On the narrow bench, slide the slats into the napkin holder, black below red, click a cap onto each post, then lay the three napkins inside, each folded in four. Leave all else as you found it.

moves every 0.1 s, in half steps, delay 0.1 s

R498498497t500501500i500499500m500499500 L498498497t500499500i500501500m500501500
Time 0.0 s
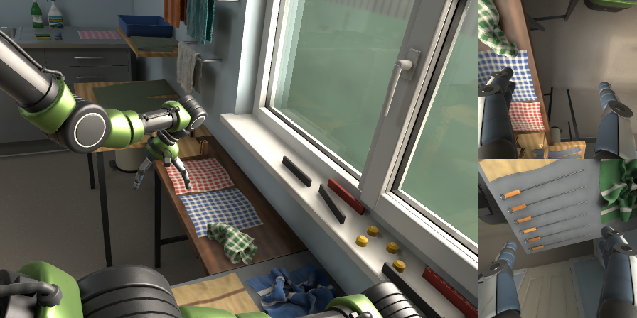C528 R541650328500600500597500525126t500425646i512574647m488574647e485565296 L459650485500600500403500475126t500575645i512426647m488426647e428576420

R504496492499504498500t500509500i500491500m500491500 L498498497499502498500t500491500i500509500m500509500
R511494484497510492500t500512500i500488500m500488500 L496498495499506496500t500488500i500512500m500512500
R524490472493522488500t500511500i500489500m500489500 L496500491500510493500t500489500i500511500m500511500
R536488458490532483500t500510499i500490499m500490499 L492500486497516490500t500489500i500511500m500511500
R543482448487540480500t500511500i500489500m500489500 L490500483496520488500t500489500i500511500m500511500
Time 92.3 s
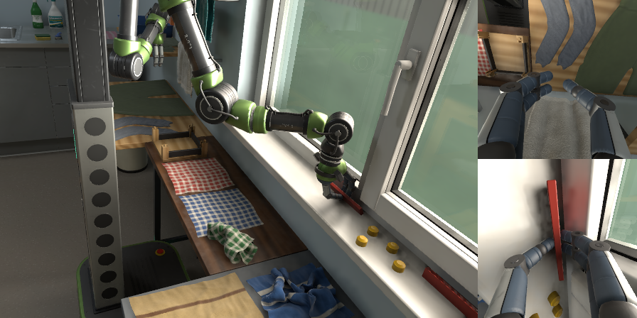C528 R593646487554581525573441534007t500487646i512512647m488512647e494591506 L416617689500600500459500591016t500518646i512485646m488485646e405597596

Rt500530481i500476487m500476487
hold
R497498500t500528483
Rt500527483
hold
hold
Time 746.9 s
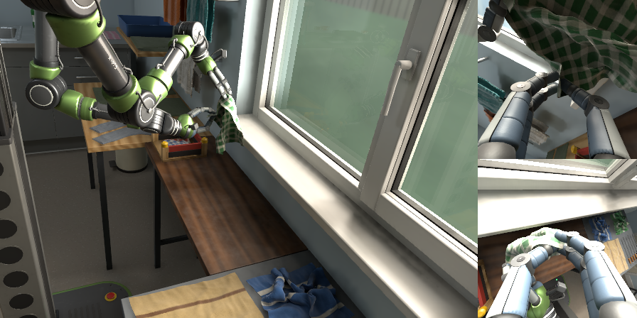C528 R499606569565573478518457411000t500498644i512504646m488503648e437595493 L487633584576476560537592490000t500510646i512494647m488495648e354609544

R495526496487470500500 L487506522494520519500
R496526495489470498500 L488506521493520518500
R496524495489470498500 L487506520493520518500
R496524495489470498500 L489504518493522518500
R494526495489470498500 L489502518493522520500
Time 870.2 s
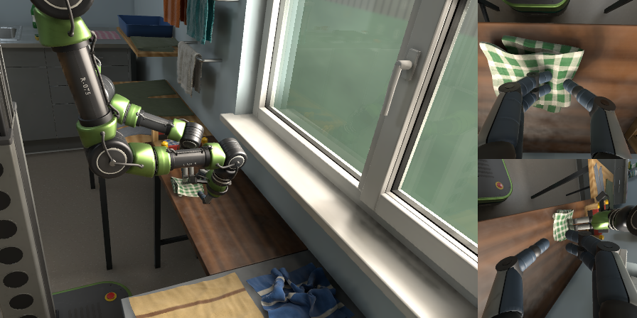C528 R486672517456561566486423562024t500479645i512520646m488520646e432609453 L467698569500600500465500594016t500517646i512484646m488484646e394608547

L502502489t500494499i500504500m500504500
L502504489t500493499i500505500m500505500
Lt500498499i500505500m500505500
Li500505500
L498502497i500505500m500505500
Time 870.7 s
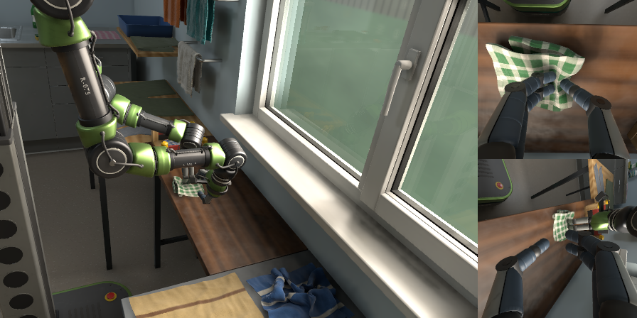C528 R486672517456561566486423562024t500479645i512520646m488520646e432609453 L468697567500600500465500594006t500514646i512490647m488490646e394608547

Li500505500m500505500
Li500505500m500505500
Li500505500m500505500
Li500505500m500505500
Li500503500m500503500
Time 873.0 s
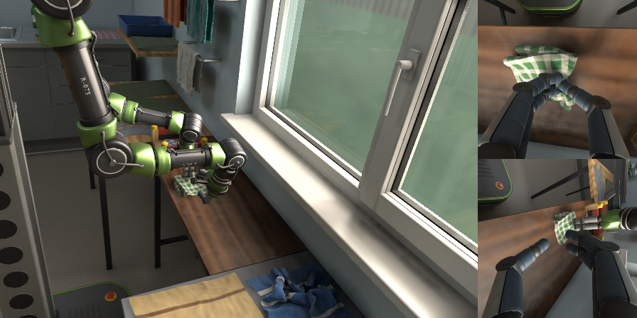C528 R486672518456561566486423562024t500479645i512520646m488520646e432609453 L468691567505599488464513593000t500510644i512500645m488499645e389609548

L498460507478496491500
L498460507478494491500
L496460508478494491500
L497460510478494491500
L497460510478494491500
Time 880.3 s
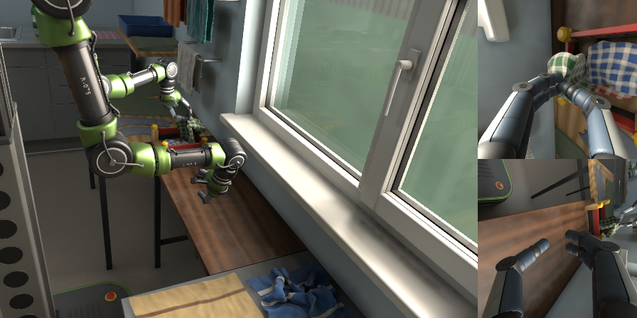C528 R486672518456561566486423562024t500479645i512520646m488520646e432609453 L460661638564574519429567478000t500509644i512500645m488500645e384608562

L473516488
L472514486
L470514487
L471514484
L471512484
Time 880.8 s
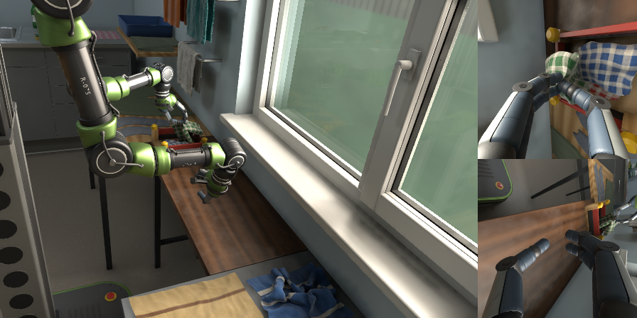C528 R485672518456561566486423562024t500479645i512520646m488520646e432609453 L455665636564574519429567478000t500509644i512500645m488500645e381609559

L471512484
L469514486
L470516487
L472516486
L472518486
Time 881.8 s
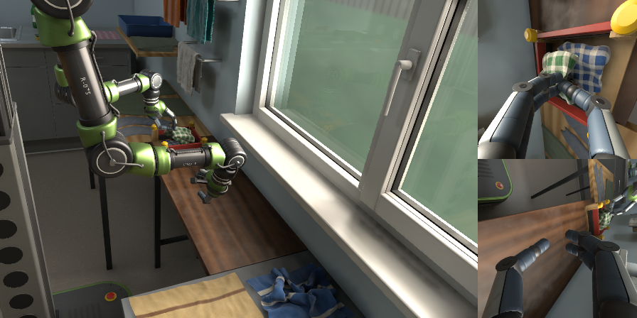C528 R486672518456561566486423562024t500479645i512520646m488520646e432609453 L444672631564574519429567478000t500509644i512500645m488500645e375611552

L479524488500498503500
L480526490500496503500
L481526492
L484528492
L484530492500498503500
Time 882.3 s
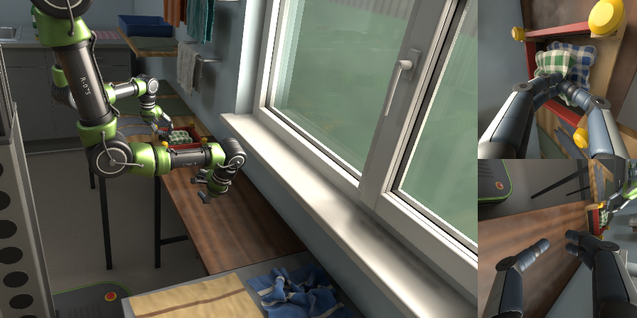C528 R486672518456561566486423562024t500479645i512520646m488520646e432609453 L441677629563575520429566476000t500509644i512500645m488500645e373611549

L487528492
L488526494500498503500
L491522494500500503500
L494516495500500503500
L496510498
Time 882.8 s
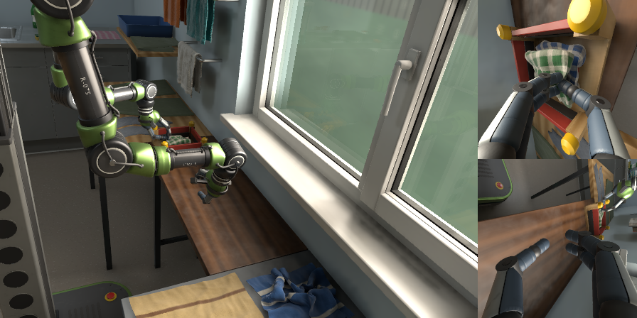C528 R486672518456561566486423562024t500479645i512520646m488520646e432609453 L438682628561576520428565475000t500509644i512500645m488500645e373611549

L499504498
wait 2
Lt500474484i500520488m500520488
L499498498498498501500t500482490i500511493m500511493
Lt500499498i500494499m500493499
L502500499500498503500t500511501i500482501m500482501
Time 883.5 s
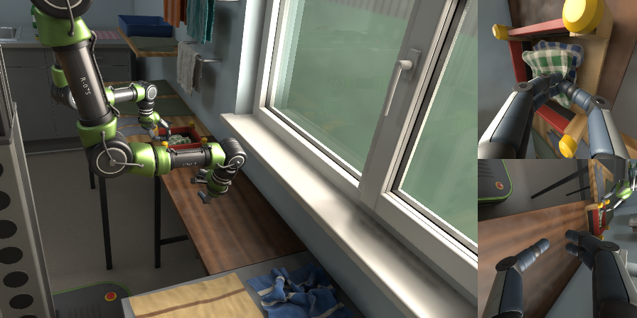C528 R486672518456561566486423562024t500479645i512520646m488520646e432609453 L438683628561577520427564475000t500509644i512499645m488499645e373611549

L502500499500498503500t500515503i500479502m500479502
L503500500i500483502m500483502
L503498500500498503500t500506501i500492501m500492501
Lt500501500i500498500m500498500
L502498499500500503500
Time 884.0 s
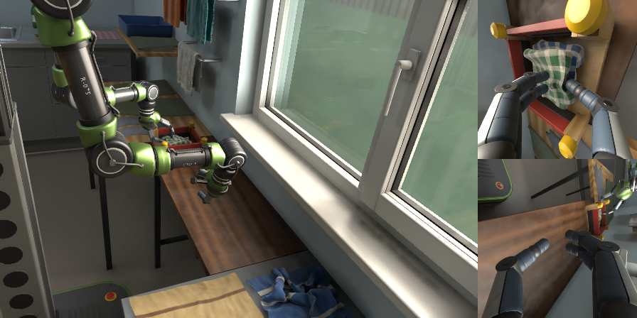C528 R486672518456561566486423562024t500479645i512520646m488520646e432609453 L439684628559578521427563474027t500523646i512479647m488478646e374611550

Lm500501500
L495498496498500501500
L488496494
L478492491500498500500
L472486489
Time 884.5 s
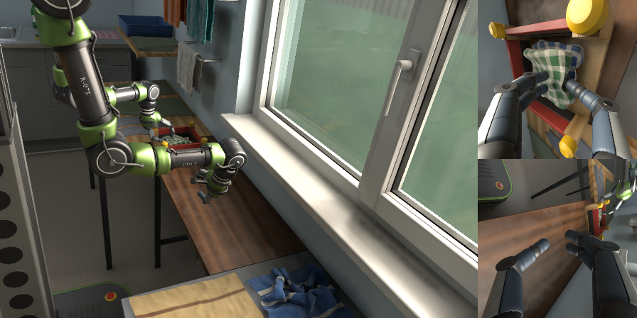C528 R486672518456561566486423562024t500479645i512520646m488520646e432609453 L439684628558579520426561473026t500522645i512479646m488479646e374611550

L469478488500496500500
L472472489500496500500
L478466494500494500500
L485464496500494500500
L492462503500492500500
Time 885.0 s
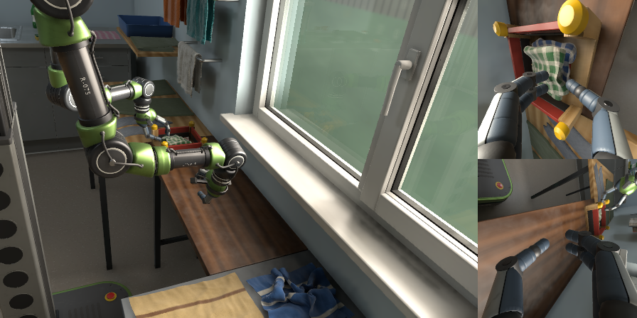C528 R485672518456561566486423562024t500479645i512520646m488520646e432609453 L433680626557579522426561472026t500522645i512479646m488479646e371611546

L502462509498492501500
L508464514500490503500
L512464516500490503500
L515466516500490503500
L515466516498490501500
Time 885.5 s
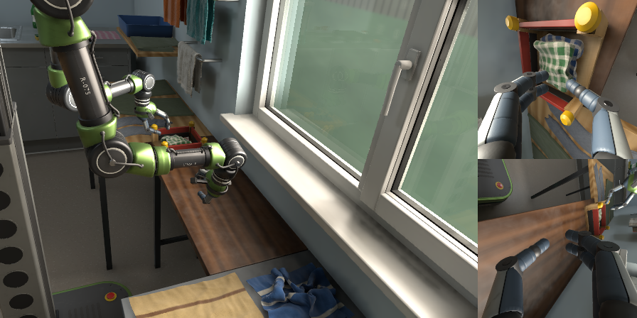C528 R486672518456561566486423562024t500479645i512520646m488520646e432609453 L434673628555580525427560467026t500522645i512479646m488479646e371611546

L515466516498490501500
L513466518498488501500
L514468515500490503500
L512470513500490503500
L511474512
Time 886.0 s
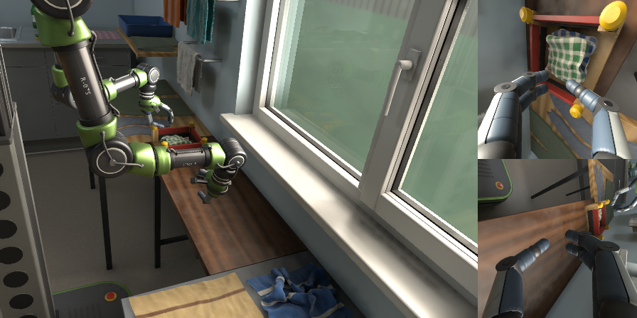C528 R486672518456561566486423562024t500479645i512520646m488520646e432609453 L436666632552581528429559461026t500522645i512479646m488479646e374611550

L507480510500494500500
L504488505
L501492502
hold
hold
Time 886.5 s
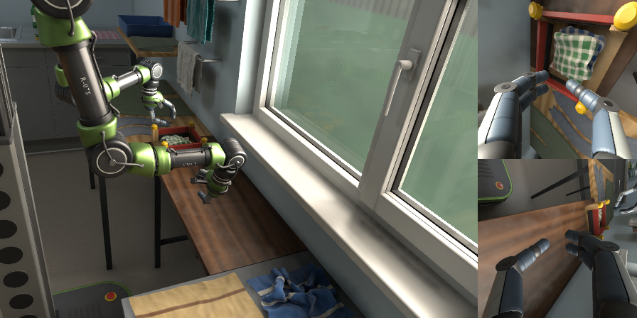C528 R486672518456561566486423562024t500479645i512520646m488520646e432609453 L438663634550581530430559458026t500522645i512479646m488479646e375610552

hold
L502504499498502504500
L503510498496504508500
L508520497492506516500
L511526494488506521500
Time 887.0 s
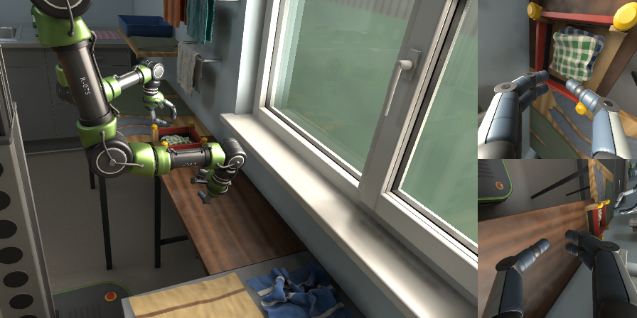C528 R485672518456561566486423562024t500479645i512520646m488520646e432609453 L439664634549582528429557459026t500522645i512479646m488479646e376610553

L512532493486508525500
L514532492486508525500
L514534492486510525500
L514534492488508527500
L512536493488508527500
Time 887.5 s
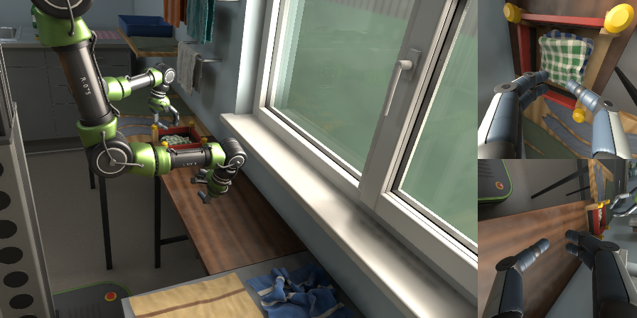C528 R486672518456561566486423562024t500479645i512520646m488520646e432609453 L441670632536592518418540458026t500522645i512479646m488479646e382609560

L512538493489508526500
L509538496490506520500
L506536495492504516500
L503530498494500512500
L502524499496500511500
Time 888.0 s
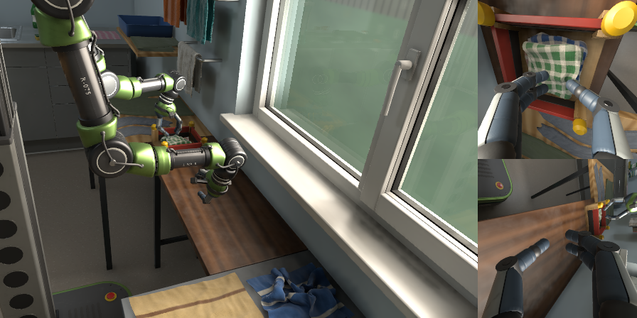C528 R486672518456561566486423562024t500479645i512520646m488520646e432609453 L443678631522597510412525460026t500522645i512479646m488479646e390606568

L499518498
L499512498
L499512498
L499514498
L499516498498500501500
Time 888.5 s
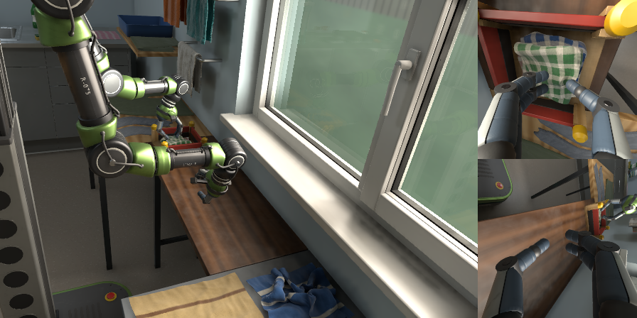C528 R486672518456561566486423562024t500479645i512520646m488520646e432609453 L443682631518598509411520459026t500522645i512479646m488479646e393605570

L499516498500500503500
L499516498
L499516498500500503500
L499516498
L499516498
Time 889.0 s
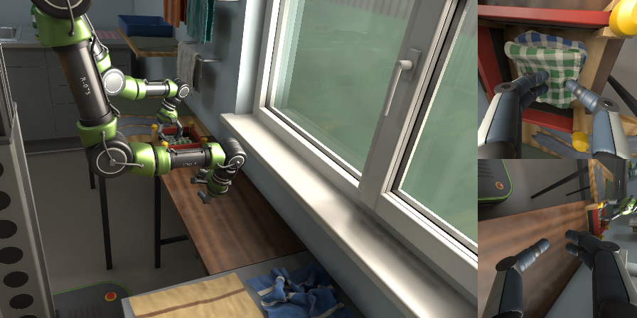C528 R486672518456561566486423562024t500479645i512520646m488520646e432609453 L443686631517598508411519459026t500522645i512479646m488479646e394604572

L499516498498500501500
L500514497
L500512497
L499508498
L499504498
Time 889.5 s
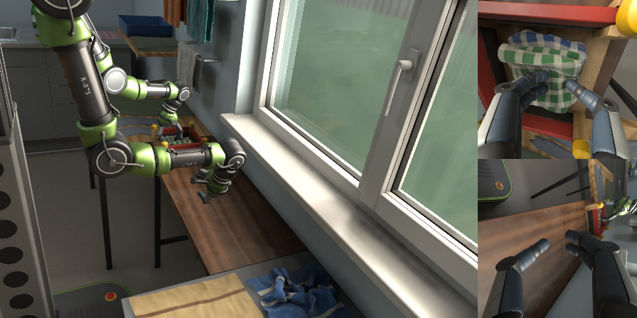C528 R486672518456561566486423562024t500479645i512520646m488520646e432609453 L443689631516598507411518459026t500522645i512479646m488479646e395603573

hold
hold
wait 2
L499478498503500498500
L497456500504500492500
L492432499508498481500
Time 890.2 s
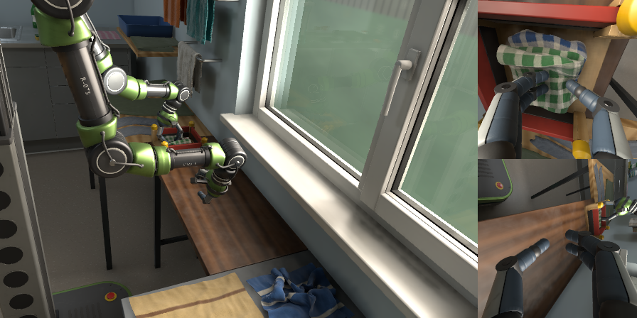C528 R486672518456561566486423562024t500479645i512520646m488520646e432609453 L443688631517598508411518459026t500522645i512479646m488479646e395603573

L486416501513496470500
L480414500518494464500
L476418501522492459500
L476426501520492460500
L477434500520492463500
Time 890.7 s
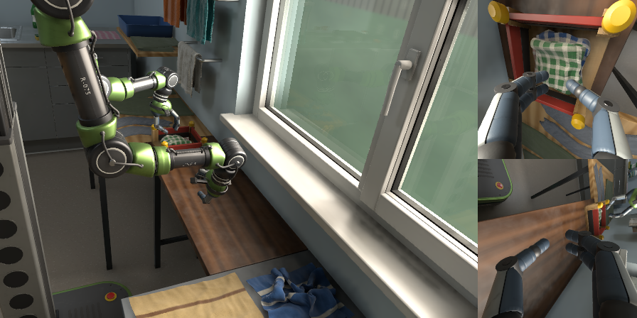C528 R485672518456561566486423562024t500479645i512520646m488520646e432609453 L441673632536592518418540459026t500522645i512479646m488479646e384608562

L482444499516494468500
L486456498512496476500
L490472500508498484500
hold
hold
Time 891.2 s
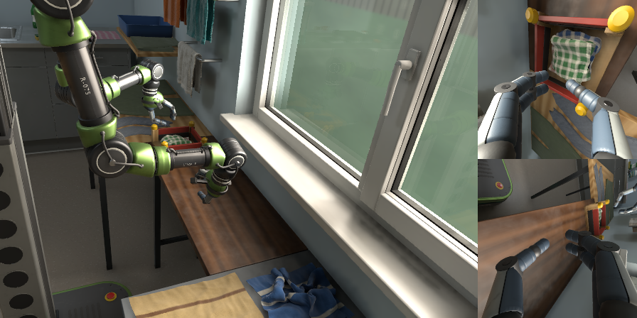C528 R486672518456561566486423562024t500479645i512520646m488520646e432609453 L438663632551582528428558461026t500522645i512479646m488479646e375610552

hold
hold
R498496497t500495500i500504500m500505500 L494492495502500499500t500505500i500496500m500495500
R496492498t500487500i500513500m500513500 L491484492502500496500t500513500i500487500m500487500
R494488495502500499500t500479500i500521500m500521500 L485474486504500492500t500521500i500479500m500479500
R492484496504500499500t500475500i500526500m500526500 L481466484506500488500t500525500i500474500m500474500
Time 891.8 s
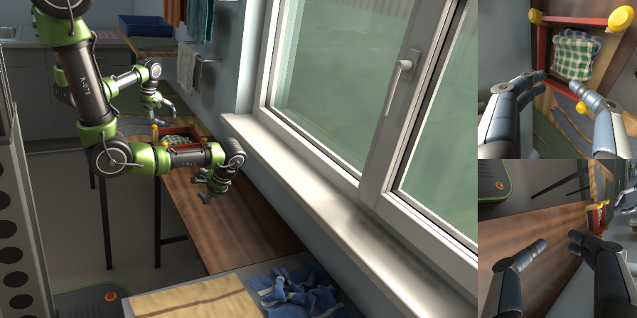C528 R485671518456561566486423562039t500471645i512527647m488527647e432609453 L438662632552580529429559462041t500530646i512472647m488472647e374611551

R491482494t500473500i500527500m500528500 L478462481508502487500t500527500i500473500m500472500
R491482494506500501500t500474500i500528500m500528500 L476460481508502487500t500527500i500474500m500475500
R491480494t500475500i500523500m500523500 L476460481508502487500t500522500i500474499m500474499
R492480493 L476460481508502487500t500513500
R491478494503500500500t500490499i500510499m500510499 L476462481506502485500t500509499i500491499
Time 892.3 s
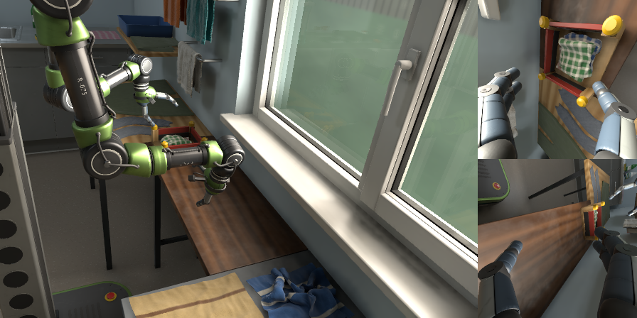C528 R484668517456559568486421560119t500431646i512567647m488567647e429610451 L434654629559574532434567465121t500569646i512431647m488431647e370611544

R491478494506500501500 L474462482506502485500m500498500
R491478494 L474464479506502485500
R491480494506500501500 L476466481508502487500
R492484496 L481472484
R493488498 L484480489505502494500
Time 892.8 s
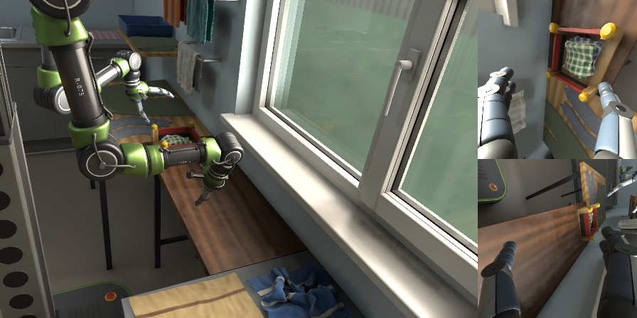C528 R482664516456557569487420558126t500425645i512574646m488574646e427610450 L429647625566567534441574469126t500575645i512426646m488426646e366610536

L490488493
R499494498
L496498498500500497500
R499498498
hold
